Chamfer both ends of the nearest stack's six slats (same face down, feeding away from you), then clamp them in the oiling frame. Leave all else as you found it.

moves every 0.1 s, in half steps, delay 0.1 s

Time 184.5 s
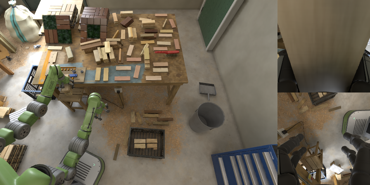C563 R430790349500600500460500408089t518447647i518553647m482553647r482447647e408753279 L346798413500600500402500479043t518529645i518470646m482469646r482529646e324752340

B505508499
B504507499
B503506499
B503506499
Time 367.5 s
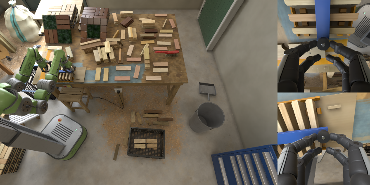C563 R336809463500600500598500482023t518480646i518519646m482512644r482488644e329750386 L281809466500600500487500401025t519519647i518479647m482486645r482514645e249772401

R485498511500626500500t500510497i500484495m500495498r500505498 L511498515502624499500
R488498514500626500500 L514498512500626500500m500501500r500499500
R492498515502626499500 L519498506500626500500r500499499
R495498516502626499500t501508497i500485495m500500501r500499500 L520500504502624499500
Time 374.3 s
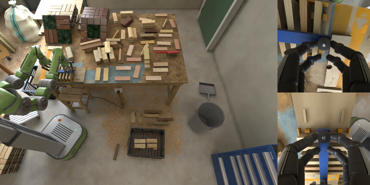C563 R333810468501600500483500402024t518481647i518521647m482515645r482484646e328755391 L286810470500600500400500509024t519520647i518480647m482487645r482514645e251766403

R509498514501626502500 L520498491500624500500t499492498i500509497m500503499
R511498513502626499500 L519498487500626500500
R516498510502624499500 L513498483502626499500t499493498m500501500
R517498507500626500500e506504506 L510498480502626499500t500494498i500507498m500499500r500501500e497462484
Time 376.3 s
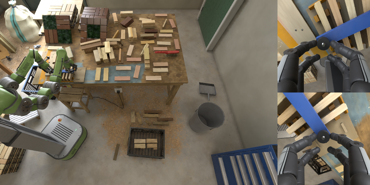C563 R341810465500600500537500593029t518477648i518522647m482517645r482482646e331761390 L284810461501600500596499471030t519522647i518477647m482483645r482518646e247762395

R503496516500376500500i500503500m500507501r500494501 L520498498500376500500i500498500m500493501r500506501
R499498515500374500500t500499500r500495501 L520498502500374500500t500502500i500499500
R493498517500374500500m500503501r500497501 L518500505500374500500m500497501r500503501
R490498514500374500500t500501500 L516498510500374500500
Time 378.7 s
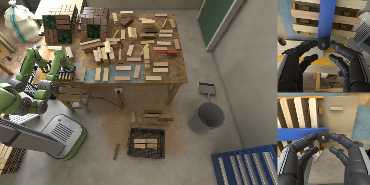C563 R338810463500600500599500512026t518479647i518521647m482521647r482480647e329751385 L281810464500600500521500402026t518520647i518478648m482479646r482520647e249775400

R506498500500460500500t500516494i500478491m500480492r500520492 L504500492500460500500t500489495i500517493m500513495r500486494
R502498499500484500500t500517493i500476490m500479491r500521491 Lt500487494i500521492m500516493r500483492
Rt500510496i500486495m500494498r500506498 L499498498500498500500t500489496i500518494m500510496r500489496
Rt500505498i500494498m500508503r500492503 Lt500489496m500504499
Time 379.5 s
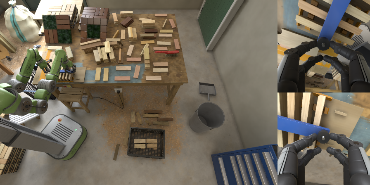C563 R338810463500600500597500526024t518480646i518520646m482515645r482486645e330750386 L281810464500600500534500406023t518518646i518480647m482492643r482507642e249775399

R482498497500610500500t500508498i500492498m500497499r500503499 L499498515502610499500t500495499i500508498m500495502r500506502
R482498502500624500500t500509498i500489497m500495499r500505499 L502498518502622499500t500496499i500507498m500495502r500505502
R483498506500626500500t500510497i500486496m500492498r500508498 L506498517500626500500r500504501
R486498509500626500500i500484495m500493498r500507498 L511498515500626500500m500497501
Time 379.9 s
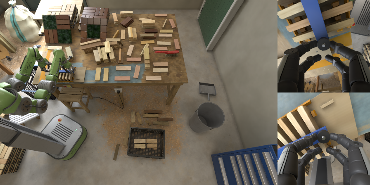C563 R335810463500600500587500451023t518481647i518520647m482512644r482488644e329753386 L281810468500600500459500409024t519519647i518480647m482487645r482512644e249772401

R489498512500626500500i500485495 L514498512502626499500i500506498
R492498515500626500500t501508497i500487496m500501500r500499500 L517498507502626499500i500507498m500499500
R495498516502626499500t501507498i500489497m500504501r500496501 L520498504502626499500t500493498i500508498m500502499r500499500
R499498517502626499500t500505499i500492498m500506502r500494502 L521498499500624500500i500509498r500498500
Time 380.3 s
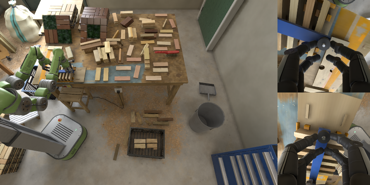C563 R333810467500600500505500400023t518481647i518520647m482509643r482491643e328755390 L285810470500600500401500487024t519520647i518480647m482485645r482514645e251767403

R503498516500626500500t500503499i500494498m500506502r500494502 L520498496500624500500m500503499r500497499
R509500514500624500500i500494498m500505502r500495502 L520498491502624499500m500501500
R511500513500624500500i500495498m500504501r500496501e504502511 L519498487502626499500i501507498r500501500e501458489
R514498510500626500500i500494498m500502500r500498500e509496514 L513498483502626499500t500494498i501506498m500498501e499466492
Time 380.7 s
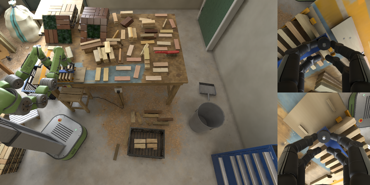C563 R334810470500600500426500433024t518481647i518521647m482515645r482485645e328755394 L289810469500600500428500569024t519520647i518480647m482487644r482511644e252762402

R517498507500626500500t500505498i500491497m500498499r500502499e505496509 L510498480500624500500t499495498i501505498m500497501r500503501e498472488
R520500502500626500500t500508497i500488496m500494498r500506498 L508500479500624500500i501504498m500497501r500503501e498486488
R520498498502626499500t500510496i500486495m500492497r500508497 L503498478500626500500t499496499i501504499e495484485
R519498494502626499500t500511496i500485495m500493497r500507497e507508502 L499498477500626500500t500494498i501507498m500501500r500499500e493496485
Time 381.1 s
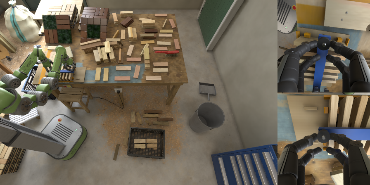C563 R337810472500600499400500505023t518481646i518520646m482512644r482488644e330755395 L290810466501600500497500600024t518519647i518480647m482484645r482514645e251758400

R518498490500626500500t500510497m500496499r500504499e509506495 L494498477500626500500t500492497i501510497m500504498r500496498e493500485
R516498484500628500500i500487496m500499500r500501500e508508491 L489500480500626500500i501511497e491506486
R513498483500626500500t500509497i500488496m500501501r500499501e504514488 L486498483500626500500i501510497r500497499e491508486
R508498480502626499500t500508497i500490497m500503501r500497501e504510494 L483498487502626499500t500492498i501511497m500502500r500498500e490508489
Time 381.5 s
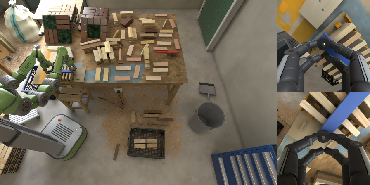C563 R341810470500600500442500581023t518480647i518519646m482508642r482492642e331758394 L289810462500600500576500565023t519519646i518480647m482487644r482511643e249758397

R504498480500626500500t500507498i500492498m500504502r500496502e502506493 L480498490502626499500t500491497i501511497m500502500r500498500e491508490
R499498479500626500500t500506498i500493498m500505502r500495502 L479498494500626500500e492504496
R496498480500622500500t500505499i500495499m500503501r500498501e500512494 L481500500500622500500t500494498i501508498m500501500r500500501e496506499
R494498483502602499500t500502499i500498499m500499499r500501499 L484498503500602500500t500498499i500503499m500499500r500501500e499502503
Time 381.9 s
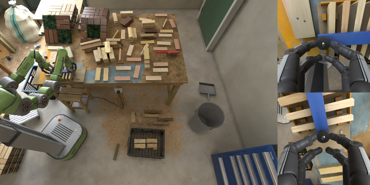C563 R341810465500600500537500593024t518480647i518519647m482512644r482488644e332762390 L284810461501600500596499471023t519519647i518479647m482489644r482509644e247760394

R494498489502570499500t500499500i500501500 L491498503500570500500t500501500i500499500
R497500497500516500500m500499499r500501499 L497500499500516500500t500502500m500497500r500502500
R501498504500464500500t500498500i500502500m500501500r500499500 L505498496500464500500t500502500i500499500m500497500r500503500
R505500509500418500500t500498500i500502500m500502500r500498500 L513500494501418502500t500503500i500498500m500496500r500504500
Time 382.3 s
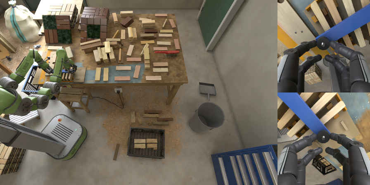C563 R340810465500600500557500582026t518478647i518521647m482511643r482489643e331763389 L283810461501600499587499450027t519520647i518478647m482488644r482511644e247759394

R506500513500390500500t500496500i500504500m500507501r500493501 L519498494500390500500t500505500i500495500m500493501r500508501
R503498516500376500500m500510502r500490502 L520498498500376500500t500504500i500496499m500492502r500510502
R499496517500374500500t500499500m500510503r500490503 L520498502500374500500i500498499m500492502r500509502
R494498515500374500500m500507502r500492502 L519498506500374500500i500501500m500494502r500507502
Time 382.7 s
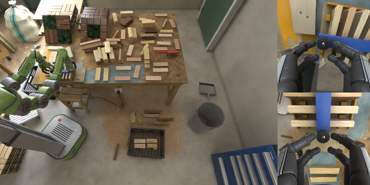C563 R341810468500600500483500599034t518474647i518524647m482518645r482482645e332760391 L287810461500600500597500525036t519525647i518474647m482480645r482519645e248763395

R490500514500374500500m500505501 L516498510500374500500i500501500
R487498511500374500500 L513498513500374500500m500498501
R484496508500374500500 L509498516500376500500
R482498504500374500500 L504498518499376498500m500499500
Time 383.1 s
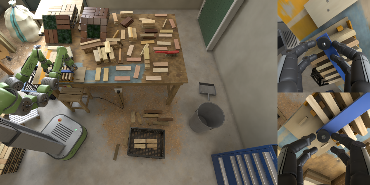C563 R339810471500600500413500548034t518475647i518525647m482524646r482476646e331755394 L290810464500600500541500591035t519525647i518475647m482476646r482524646e251767399

R481498500502376499500 L500498519499374498500
R482498495500376500500 L495500518500374500500
R482498491500374500500r500499501 L492498515500374500500e506504517
R484498489500374500500e497490497 L487498513500374500500e500500513
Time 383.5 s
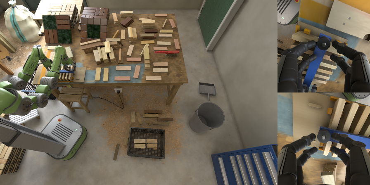C563 R335810471500600500407500463034t518475647i518525647m482525646r482476646e329753394 L290810468501600500455500589035t519525647i518475647m482475646r482524646e253771403

R486500483500376500500e494518489 L485498511500376500500e499498509
R489500480500376500500 L481500506498376501500e496504508
R493498479500374500500e498508492 L480498502500374500500e494500502
R498496480500372500500 L480496498500374500500
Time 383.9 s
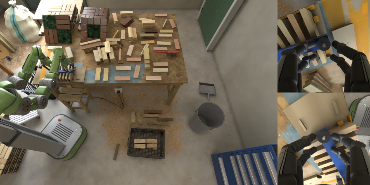C563 R333810469500600500471500404034t518475647i518525647m482525646r482475647e328755392 L286810470500600500402500520035t519525647i518475647m482475646r482524646e252771405

R501500477500374500500 L480500492500376500500
R507500477500374500500 L482498489500374500500
R511498482500374500500 L483498487500374500500
R514498485500374500500 L488498483500374500500
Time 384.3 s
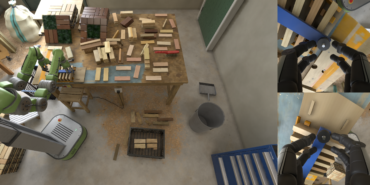C563 R333810464500600500557500418034t518475647i518525647m482525646r482475647e328755388 L282810469500600500423500436035t519525647i518475647m482475646r482524646e251774404

R517498486500374500500t500504500i500497500m500498501r500504500 L491498480500374500500t500497500i500503500m500502500r500498500
R518498490500376500500t500506500i500495500m500496501r500506500 L497500478498376501500t500495500i500505500m500505500r500495500
R519498494500378500500t500506500i500495500r500506500 L499500477497380499500t500495500i500505500
R516500497500400500500t500502499i500498499m500497499r500502499 L503498482500400500500t500495500i500502500m500505500r500495500
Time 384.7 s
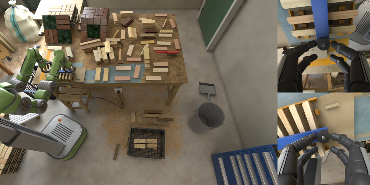C563 R337810463500600500600500492027t518479647i518522647m482523647r482479647e329753386 L281810465500600500501500400029t519522647i518477647m482478646r482522646e249776401

R513500500500426500500t500508497i500490496m500490496r500510496 L504498486500426500500t500497499i500505499m500503499r500497499
R506498500500460500500t500514495i500482493m500482493r500518493 L504498492500460500500t500492497i500513495m500511496r500489496
Rt500516494i500479492m500481492r500520492 L501500496500484500500t500487494i500521491m500518492r500482492
R499496498500498500500t500516494i500479492m500486495
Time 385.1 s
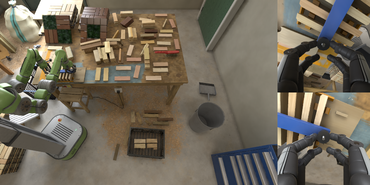C563 R339810463500600500593500536022t518481647i518519646m482510642r482492642e330750386 L281810463500600500544500410024t519519646i518479646m482486644r482514644e249776399

Rt500514495i500482494m500495499r500505498 Lt500486495i500521493m500510496r500490496
Rt500512496i500485495m500498500r500501500 Lt500487496i500519494m500505499r500496499
Rt500509497i500488497m500501501r500499501 Lt500488496m500504500
R501498497t500507498i500491498m500504502r500496502 Lt500489496i500517494m500502500r500498500
R499498498500512500500t500513495i500482494m500495498r500505498 L500498500500514500500t500483493i500526489m500511495r500489495
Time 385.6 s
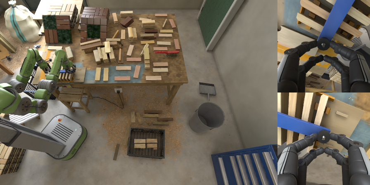C563 R338810463500600500593500537023t518481647i518520646m482508643r482493643e330750386 L281810463500600500545500411023t519518646i518480646m482494642r482507642e249776399

R495498497500536500500t500523490i500469485m500482490r500518490 L499498503500536500500t500474487i500538480m500522486r500478487
R491498497500568500500t500529485i500462479m500475484r500525484 L498498507500564500500t500473486i500539478m500523485r500477485
R484498497502600499500 L498498513500590500500t499472486i500540478m500524485r500476485
R483498499502618499500t500530485i500461478m500476485r500524485 L499498515502608499500
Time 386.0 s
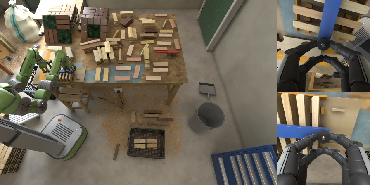C563 R337810463500600500600500493021t518482646i518519646m482506641r482496641e329752386 L281810465500600500505500400021t519517646i518480646m482495641r482505641e249774400

R482498504500624500500 L503498516502616499500i500540478
R484498508500624500500 L508498516502616499500
R487498511500626500500 L511498515500616500500
R490498514500626500500 L514498512502616499500
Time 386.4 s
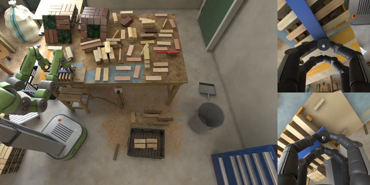C563 R334810464501600500567500426021t518482646i518519646m482506641r482496641e328754387 L282810468500600500438500422021t518518646i518481646m482495641r482505641e249771402

R495498516500626500500 L518498509502616499500
R497498516502624499500 L518498505502616499500
R501498516502624499500 L520498502502616499500
R505498515503624501500 L520498498502614499500
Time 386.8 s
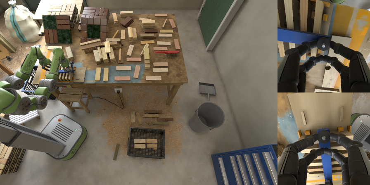C563 R333810468501600500473500404021t518482646i518519646m482506641r482496641e328755392 L285810470501600500400501503021t518518646i518481646m482495641r482505641e251767403

R509498514501626502500 L521498493500614500500
R513498513500626500500 L520498489500616500500
R516498510500626500500 L517498486502616499500
R515498506502612499500 L513498483502616499500
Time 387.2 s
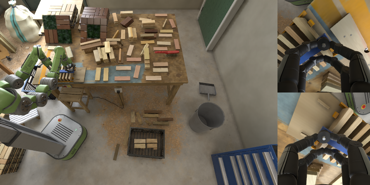C563 R335810471500600499408500460021t518482646i518519646m482506641r482496641e329755395 L289810469500600500434500576021t518518646i518481646m482495641r482505641e252764403

R513496502502588499500 L511498482500616500500
R508496499500556500500 L508498480500604500500
R504498501500526500500 L503498484500582500500
R500498500502508499500 L503498489500552500500
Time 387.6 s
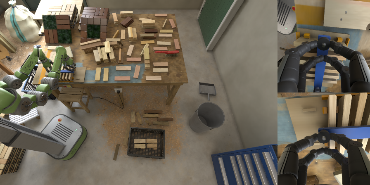C563 R337810471500600499400500503021t518482646i518519646m482506641r482496641e330755395 L290810466500600500495500600021t518518646i518481646m482495641r482505641e252761401

R500496500 L502498493500524500500
hold
hold
R502498499500516500500 L500498494499516498500
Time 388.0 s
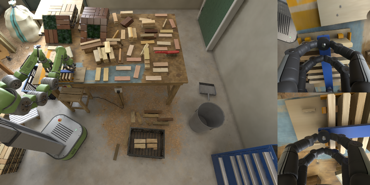C563 R337810471500600500400500504021t518482646i518519646m482506641r482496641e330756395 L290810465500600500512500599021t519518646i518481646m482495641r482505641e251761400

R506498498500536500500 L499498492499536498500
R508496499500558500500 L500498487500558500500
R509498497502570499500 L498498486500570500500
R509498497502564499500 L498498486500564500500
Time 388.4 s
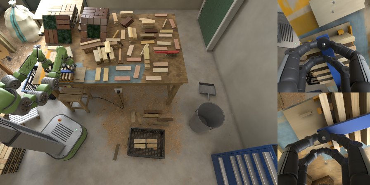C563 R338810471500600499406500533021t518482646i518519646m482506641r482496641e330756395 L290810464501600500540500592021t519518646i518481646m482495641r482505641e251760399

R507498496502550499500 L497498491500550500500
R506498498500528500500 L498498494500528500500
R502498499 L499498496
hold
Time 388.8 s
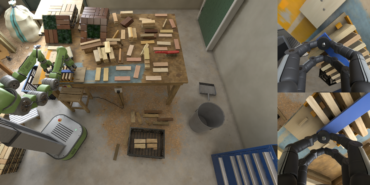C563 R340810470500600500419500559021t517482646i518519646m482506641r482496641e331757394 L289810463501600500565500576021t519518646i518481646m482495641r482505641e250759397

hold
Rt502529485i499460477 L494498494500544500500
Ri499460477 L490498489500582500500
Ri499461477 L491498490502568499500e496498493
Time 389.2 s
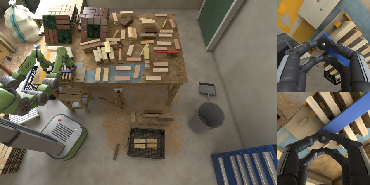C563 R340810470500600500419500559021t518482646i518519646m482506641r482496641e331757394 L289810462501600499578500563021t519518646i518481646m482495641r482505641e249758397

Ri499461477 Le500506500
Ri499461477
Ri499461477 L500498500501502502500
Ri499461477
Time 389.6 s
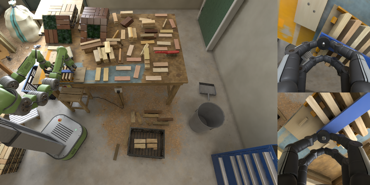C563 R340810470500600500419500559021t518482646i518519646m482506641r482496641e331757394 L288810461501600500588499547021t519518646i518481646m482495641r482505641e249758396

Ri499461477
Rt500523490i499469485m500481490r500518490 Lt499478490i499532485m500518490r500482490
Rt500508497i500489496m500493497r500507497 Lt500492497i500512496m500507497r500493497
Rt500499500i500501500m500501500r500499500 Lt500501500i500499500m500499500r500501500
Lt500501500
Rt501499500i500502500m500501500r500499500 Lt499502500i500499500m500499500r500501500
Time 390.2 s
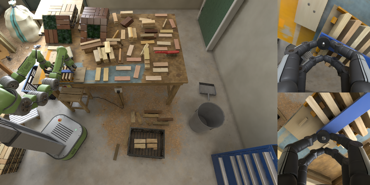C563 R340810471500600500419500559023t518480647i518520646m482507642r482495642e331757394 L288810461500600500589500546024t520519646i518479647m482494642r482506642e249758396

Rt500499500i500502500m500502500r500498500 Lt500502500i500499500m500498500r500502500
Rt500495499i500505500m500508501r500492501 Lt500506500i500496500m500492501r500508501
Rt500491499i500508500m500515503r500484503 Lt499508500i500492499m500485503r500516503
Rt500493499i500505500m500515503r500483503 Lt499505500m500484503r500516503
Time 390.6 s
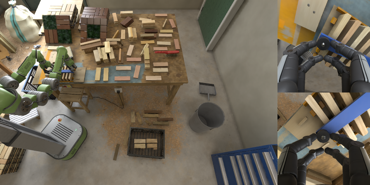C563 R340810471500600500419500559029t518477647i518523646m482510642r482492642e331757395 L288810462500600500589500546030t520522646i518476647m482491642r482509642e249758396

Rt500498500i500503500m500512503r500487503 Li500498500m500487503r500513503
Rm500507502r500492502 Lt500501500
Lm500496501r500504501
Lr500502501
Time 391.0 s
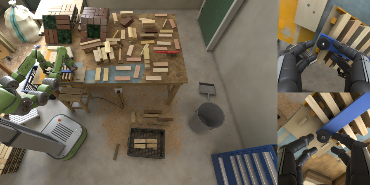C563 R340810471500600500419500559040t518472646i518528647m482526646r482475646e331757394 L288810462500600500589500546041t519528646i518471647m482474646r482526646e249758396

Rm500501500r500498500
Rm500501500r500499500
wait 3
R501496497
hold
L499496498
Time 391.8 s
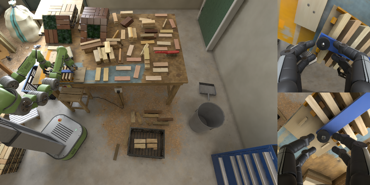C563 R340810471500600500419500559040t518472646i518528647m482528647r482472646e331757394 L288810462500600500589500546040t519528646i518472647m482473646r482528647e249758396

R499490498 L499488498
R501478497t500497500i500503500m500503500r500497500 L497478497t500503500i500497500m500496500r500503500
R509466501t500491500i500509500m500509500r500491500 L489468499t500508500i500491500m500490500r500509500e499492504
R523462505t500490500i500510500m500510500r500490500 L478464505t500509500i500490500m500490500r500510500e498494507
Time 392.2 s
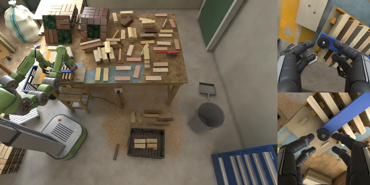C563 R340807471500600500419500559046t518469646i518531647m482530647r482470646e331756395 L287807462500600500589500546046t519531646i518469647m482469646r482530647e248757396

R542472513 L458472514
R559486519 L443486519
R564496521 L437496519
R557496519 L442498517
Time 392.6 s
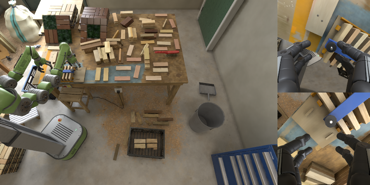C563 R349803474500600500419500559060t518462646i518538646m482538647r482463646e335751398 L278803465501600500589499546059t519538646i518462647m482463646r482537647e247756396

R540498512 L457498510
R525496506 L472498505
R511498501e506488506 Le501516508
hold
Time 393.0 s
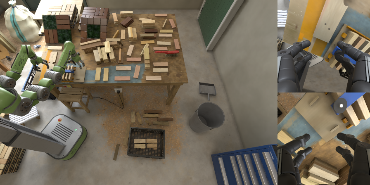C563 R357803477500600500419500559060t518462646i518538646m482538647r482462646e340744402 L270803467501600500589499546060t519538646i518462647m482463646r482538647e244756396

hold
hold
L499500498
hold
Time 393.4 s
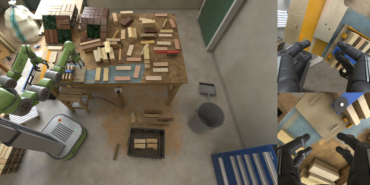C563 R357803477500600500419500559060t518462646i518538646m482538647r482462646e340744402 L270803467500600500589500546060t519538646i518462647m482463646r482538647e244757396

L499498498
hold
hold
hold
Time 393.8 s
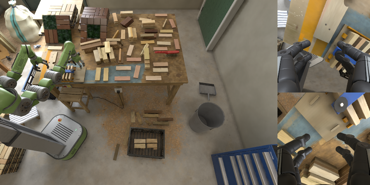C563 R357803477500600500419500559060t518462646i518538646m482538647r482462646e340744402 L270803467500600500589500546060t519538646i518462647m482463646r482538647e244757396

hold
hold
hold
hold
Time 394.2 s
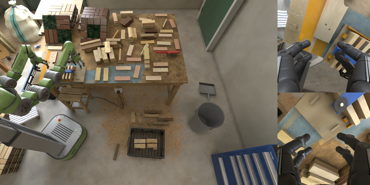C563 R357803477500600500419500559060t518462646i518538646m482538647r482462646e340744402 L270803467500600500589500546060t519538646i518462647m482463646r482538647e244757396

done
